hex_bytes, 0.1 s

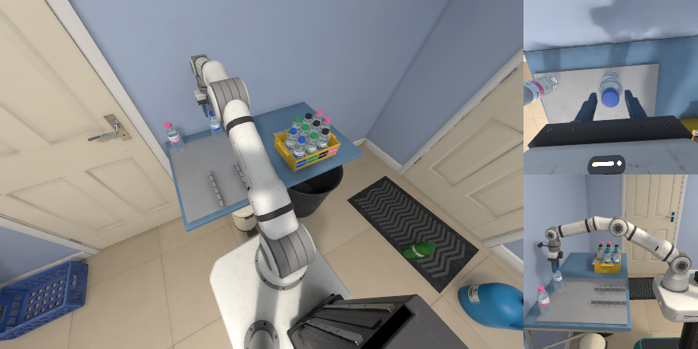R -251 518 784, -4 100 7, 89 0 45, 50. Base. Camera 692, 0 80 60, 100 0 0

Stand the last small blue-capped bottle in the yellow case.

7F97F97FD800800800D54800800800
